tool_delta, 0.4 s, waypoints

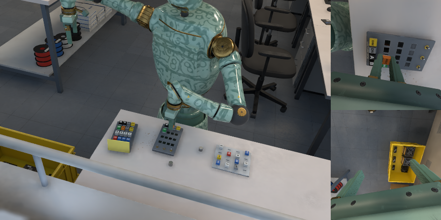R -418 763 1439, 0 100 0, 1 0 -100, 110. L 99 1011 1075, 0 100 0, -37 0 -93, 17. Base. Camera 1817, 4 65 76, 100 -7 0

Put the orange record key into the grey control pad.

R500500500500500500500 L487502501500499490483 B500500500
